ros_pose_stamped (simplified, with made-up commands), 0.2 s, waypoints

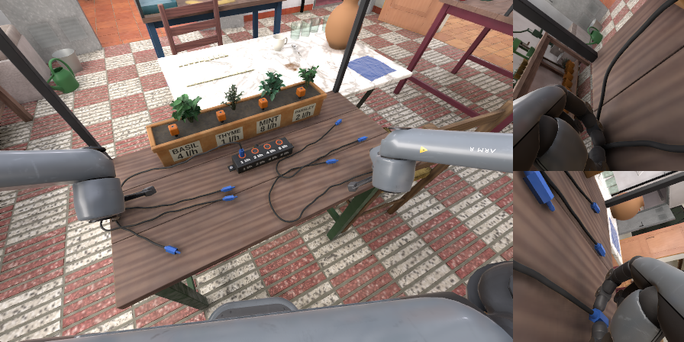R 475 -429 814, 6 -56 -83, 98 -14 17, 3, tips 16 32 107, 25 58 108, 6 45 64, -14 43 57. L 416 357 801, -9 24 -97, -79 -60 -7, 0, tips 18 -36 108, 24 -50 109, 6 -45 63, -14 -43 56. Base. Camera 123 -8 1331, 60 -6 -80, -10 -100 0
right_pose: {position: {x: 0.4749, y: -0.4289, z: 0.8141}, orientation: {x: 0.737, y: 0.609, z: -0.161, w: 0.247}}
right_gripper: {position: 0.0031}
right_thumb: {thumb_x: 0.0163, thumb_y: 0.0318, thumb_z: 0.1069}
right_index: {index_x: 0.0249, index_y: 0.0575, index_z: 0.1085}
right_middle: {middle_x: 0.0056, middle_y: 0.0453, middle_z: 0.0644}
right_ring: {ring_x: -0.0135, ring_y: 0.0429, ring_z: 0.0573}
left_pose: {position: {x: 0.4157, y: 0.3573, z: 0.8014}, orientation: {x: -0.890, y: 0.437, z: 0.094, w: 0.088}}
left_gripper: {position: 0.0000}
left_thumb: {thumb_x: 0.0175, thumb_y: -0.0363, thumb_z: 0.1078}
left_index: {index_x: 0.0241, index_y: -0.0495, index_z: 0.1087}
left_middle: {middle_x: 0.0056, middle_y: -0.0450, middle_z: 0.0633}
left_ring: {ring_x: -0.0136, ring_y: -0.0431, ring_z: 0.0563}
base: {forward: 0.0000, left: 0.0000, turn_left: 0.000}

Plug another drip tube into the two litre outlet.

right_pose: {position: {x: 0.4750, y: -0.4290, z: 0.8180}, orientation: {x: 0.737, y: 0.609, z: -0.161, w: 0.247}}
right_gripper: {position: 0.0000}
right_thumb: {thumb_x: 0.0172, thumb_y: 0.0356, thumb_z: 0.1055}
right_index: {index_x: 0.0249, index_y: 0.0545, index_z: 0.1068}
right_middle: {middle_x: 0.0056, middle_y: 0.0448, middle_z: 0.0636}
right_ring: {ring_x: -0.0134, ring_y: 0.0424, ring_z: 0.0571}
left_pose: {position: {x: 0.4158, y: 0.3579, z: 0.8004}, orientation: {x: -0.890, y: 0.436, z: 0.095, w: 0.088}}
left_thumb: {thumb_x: 0.0175, thumb_y: -0.0343, thumb_z: 0.1068}
left_index: {index_x: 0.0247, index_y: -0.0555, index_z: 0.1077}
left_middle: {middle_x: 0.0056, middle_y: -0.0435, middle_z: 0.0688}
left_ring: {ring_x: -0.0136, ring_y: -0.0411, ring_z: 0.0608}
